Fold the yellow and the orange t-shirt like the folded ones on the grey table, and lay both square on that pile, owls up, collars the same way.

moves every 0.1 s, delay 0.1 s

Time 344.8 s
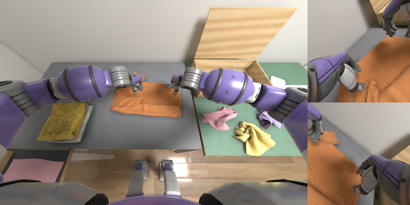C562 R530622334500600495494505600036t515521624i521573626m504573625r487573622e598561276 L478622334498600495474495404036t515479624i521428626m504427626r487427622e405558280 E500562

hold
R501500503t500504500i500495500m500496500r500496500 L499500506500501500500t500496500i500505500m500505500r500504500
R502500507501501500500t500505500m500495500r500495500 L499500511501502500500i500503499m500502499r500505500
R502500510501502500500t500501500i500499500m500499500 L499500516501503499500t501486497i500508498m500505498
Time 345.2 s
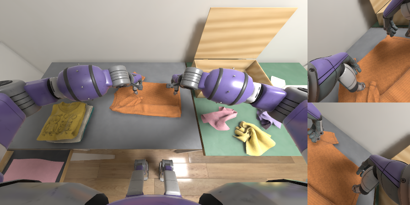C562 R530622335500600495494505600032t515523624i521570626m504570625r487571622e598561276 L477622335498600495473495404032t515477624i521431626m504430626r487429622e405558280 E500562

R503501511501502500500t500507499i500496499m500498500r500498500 L499500519501504499500t500498500i500501500m500502500
R503501513501502500500t500501500i500499500 L498500522501505499500t500495499i500504500m500502500
R503502513502503500500t500503499i500497499 L498500524501505500500t500504501i500498501m500500501
R503503514502503500500t500498500i500501500 L498501525502506500500t500503501
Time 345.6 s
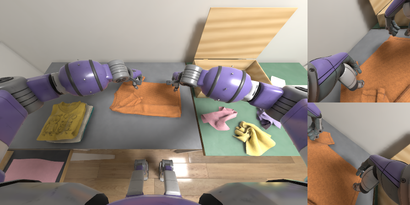C562 R531622340500600496498504600025t515528624i521567625m504568625r487568622e597561277 L477622343499600496467496406021t515470623i521435625m504433625r487432622e407557282 E500562

R504504513502503500500 L498501526502506499500
R504503513502503500500 L498501526502506499500
R503504513502503500500 L497502527501506499500e510493511
R502507513501503500500 L497503527501506499500
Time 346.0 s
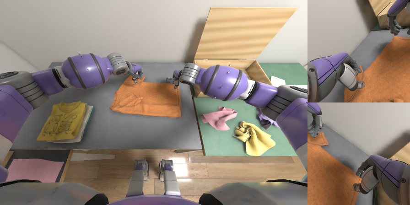C562 R533624345500600499502501600026t515526624i521567625m504567625r487568622e595562278 L476623354499600499459498409026t515474624i521433625m504432625r487432622e410556285 E500562

R503509512 L497503527501506499500
R503511511500502499500 L497507528501505500500
R503513510501502500500 L497510528501505500500
R502514508501502500500 L498514524501505500500
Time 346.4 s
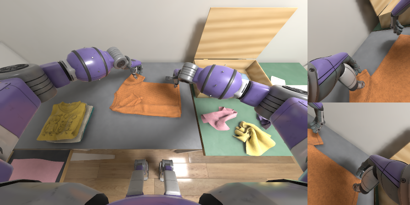C562 R534628350500600500505500600026t515526624i521567625m504567625r487568622e592563280 L475625366500600499452499412026t515474624i521433625m504432625r487432622e416554290 E500562

R502513505 L498515519501504500500
R500512502 L499516511
R500511500e497501501 L499516505500502500500
R500509500 L500515501
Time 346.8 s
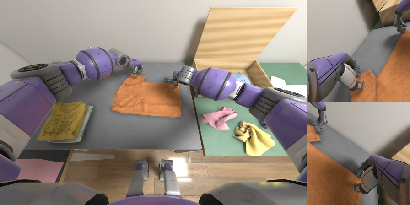C562 R535633352500600500507500600026t515526624i521567625m504567625r487568622e590566280 L474631372500600500448500415026t515474624i521433625m504432625r487432622e424556293 E500562

R500507501 L500514501
R500507500 L500511500
R500506500 L500507500
R499505500 L500505500
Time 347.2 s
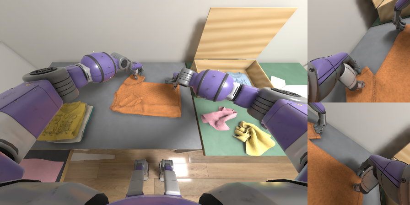C562 R535637352500600500507500600026t515526624i521567625m504567625r487568622e588567280 L474637373500600500447500415026t515474624i521433625m504432625r487432622e428559293 E500562

R500505500 L500505500
Rt500502500i500499500m500499500r500495500
Rt501507499i500497500m500498500 L500503500
Rr500496500
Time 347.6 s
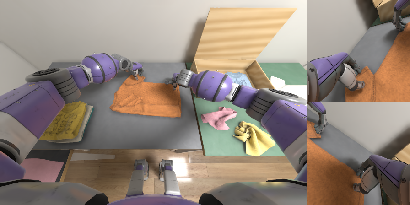C562 R534637353500600500507500600025t515527624i521567625m504567625r487565622e588567280 L474637373500600500447500415026t515474625i521433625m504433625r487432622e429560293 E500562

Ri500497499r500497500
Rt500501500m500499500
Rt499499500i500499500r500498500
Rt499498501i500501501
hold
R500502499t500505499i500497499m500498499r500499500 L499503499t500494500i500504500m500505500r500505500
Rt501517495i500490497m500494498r500498500 Li500505500
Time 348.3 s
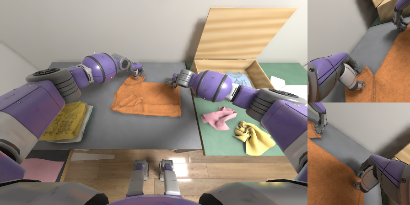C562 R534637353500600501507499600018t515531624i520564625m504565625r487561622e588567280 L474637373500600500447500415026t515474625i521433625m504433625r487432622e429560293 E500562

R501502498t503527489i500484495m500491497 L498503498t500494500i500505500m500505500r500505500
Rt503523489i500487495m500492497 L498503497t500494500i500505500m500505500r500505500
R500501499t502518491i499488495m500494498r500498500 Lt500494500i500505500m500505500r500505500
R500501498t502518491 L498503498t500494500i500505500m500505500r500506500
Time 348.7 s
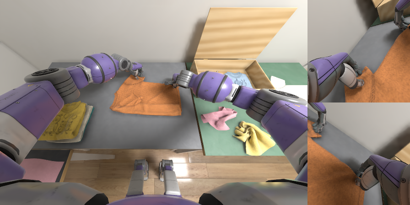C562 R534638352500600500507500600000t516543620i521558623m504558623r488559622e588567280 L474637373500600500447500415014t515468625i521439625m504439625r487438622e428560293 E500562

Rt502519491i499486495m501494499r500498500 L498503498t500494499i500505500m500505500r500506500
R500501498r500498500 L498503497t500493499i500506500m500505500r500506500
Rt503520491i500485495m500493498r500498500 Lt500494500i500506500m500505500r500506500
R500501498i500484494r500498500 L498503497t500494500i500507499m500505500r501506500
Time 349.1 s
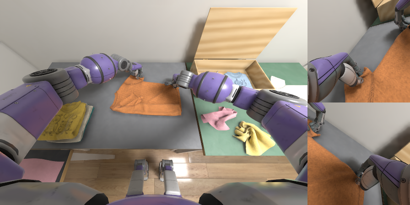C562 R534638351500600501507499600000t516544621i520558624m505557624r488556622e588567280 L474637372500600500447500415002t515463625i521445626m504446625r487446622e427560293 E500562

R500501498t503521490m500493498r500498500 Lt500492499i500508498m500506500r501505500
R499501498i499483494r500498500 L498504497t501495498i500505498m500502499
R499501498t503521489m501494497r500498500 L497504497t502482494i499512496m501505497
Rt503522489i499482493m501494497 L497504496t503469487i498517493m501509495
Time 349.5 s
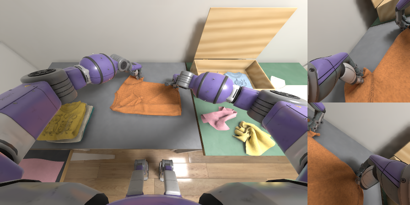C562 R534638351500600501507499600000t516544621i521558625m504554624r488554622e589567279 L473637372500600500447501415000t514463626i521448626m503448626r488452622e426560292 E500562

R500502498m501493498r500499500 Lt505461481i497522490m501512494
Rr500499500
Rt503523489i500481493m500493497r500499500 Lm502509495
Rr500499500
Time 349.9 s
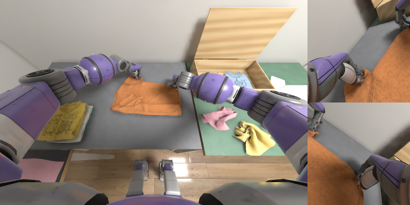C562 R534638350500600501507499600000t515544621i520558625m505554624r488552622e589568279 L473637371500600500447500415000t514461626i522449626m502451625r488453622e425560292 E500562

Rt503524488i500481492r500499500
Ri499481492m501492497r500498500
hold
Rt502524488m500493497 Lm500509495
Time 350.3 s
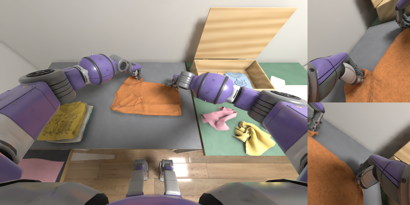C562 R534637350500600501507499600000t517545622i523557625m504553624r487551622e589567279 L473637371500600500447500415000t515461626i522449626m505450625r488453622e425560292 E500562

Ri498481492
hold
Rt503525487i498480491m501493496
R500502500r500499500 L499502499500499500500
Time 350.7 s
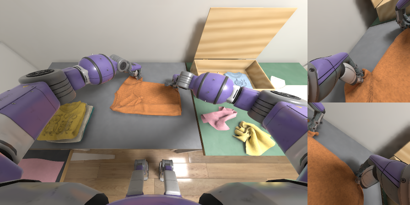C562 R534637350500600501507499600000t516545622i522557626m503552624r488550622e589568279 L473637371500600500447500415000t515461626i522449626m503451625r488453622e425560292 E500562

R500500500500501500500 L499498498501497500500
R500498500501500500500 L499492498501496499500e489493499
R500496499502500500500 L499487497502494499500
R500494499503500500500 L499484496502493499500
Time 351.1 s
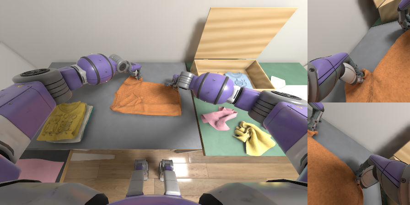C562 R534637350500600502507498600000t516545622i523557626m504552624r488549622e589567278 L473635370501600501450502413000t515461626i522449626m503451625r488453622e423559291 E500562

R500494498503500500500 L499484492502493499500
R499494497503500500500 L499483491503493499500
R499493496503500500500 L499482487503491498500
R499493495504500500500 L499483484503491498500
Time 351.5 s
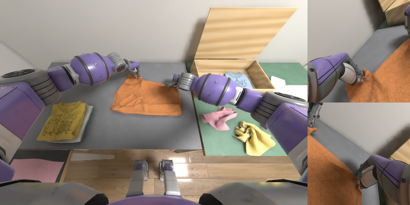C562 R534634349500600506507494600000t517545622i523557626m504552624r488549622e591567277 L472628367502600506460506409000t515461626i522449626m503451625r488453622e416557289 E500562

R500493494504500499500 L498482481503490499500
R500494493504500499500 L498485478504490499500
R499495493504500500500 L498486476504490499500
R499496492504500500500 L498489473504490499500
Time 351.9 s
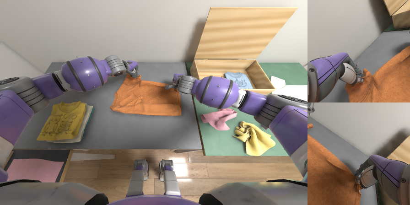C562 R534631347501599512507488599000t517545622i523557626m504552624r488549622e593568275 L472621359503599511473512404000t515461626i522449626m503451625r488453622e409558283 E500562

R500496491504500500500 L498491472504489499500e488505486
R500497491504500500500 L498494470504489499500
R499498491504500500500e504500496 L498498470503489499500
R499499491504500499500 L499501470503489500500
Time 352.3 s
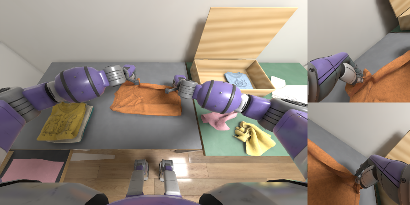C562 R534629343501598518507482598000t516545622i523557626m504552624r488549622e595568272 L471617348502598518489518402000t515461626i522449626m503451625r488453622e403561276 E500562

R500500491504500499500 L498504471504490500500
R500502491504500500500 L498506472504490500500
R499502492504500500500 L498508475504490500500
R499503494504500500500 L500510477504490501500
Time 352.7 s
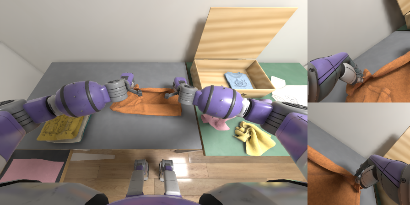C562 R534629340501597524507476597000t516545622i523557626m504552624r488549622e596569270 L470618336500597524504524403000t515461625i522449626m503451625r488453622e402566270 E500562

R499503495504500499500 L500512481504490501500
R500503495504500499500 L500514484503491501500e508513494
R500504495503500500500 L500514487503492501500e508511495
R500505497503500500500 L500514490503492501500e509512496
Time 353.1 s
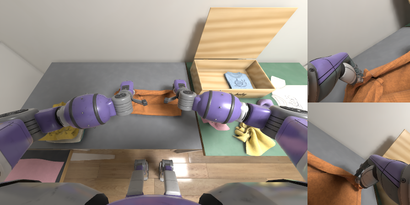C562 R533631338502596529506471595000t516545622i523557626m504552624r488549622e597571268 L470623329495596528516529406000t514461625i522449626m503451625r488453622e405573266 E500562

R500504498503500500500 L499514492503492501500
R499504498503500500500 L500512495503493501500
R500503499503500500500 L500511497502494501500
R500503499 L501510498502495500500
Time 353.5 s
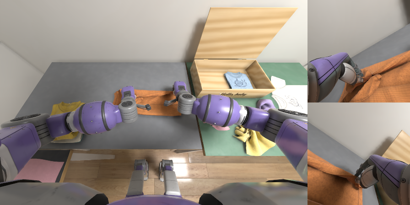C562 R533632337502594533507467594000t516545622i523557626m504552624r488549622e596573266 L469629326490594532527533410000t514461625i522449626m503451625r488453622e409578264 E500562

L500506499501497500500
hold
hold
hold
R500500501499500500500t502520490i497484493m501496498r500503500 L500500502499500500500t504469485i497517492m502505496r499497500
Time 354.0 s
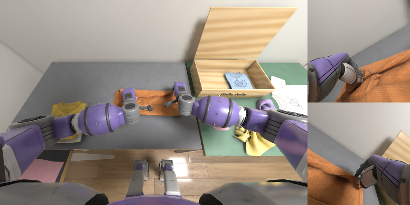C562 R533633337502594534506466594000t516545622i523557626m504552624r488549622e596573266 L469631326490594533529534411000t514461625i522449626m503451625r488453622e411580264 E500562

R500500501498500500500t500502498i498497497m500506500r500508500 L500500504497501499500t502488494i499502498m501494499r499489501
R500500502496500500500t499483502i499510500m500512501r500518501 L500500506496502499500t500511499i498486500m501486500r499481500
R500500502495500500500t499477503i499513500m500517502r500521501 L499500506495502498500t500519500i498482500m500485500r500480500
R500500502494500500500t499478502i500514500m500514501r500514500 L500500505494502498500t501522500i498482499m500485500r501487499
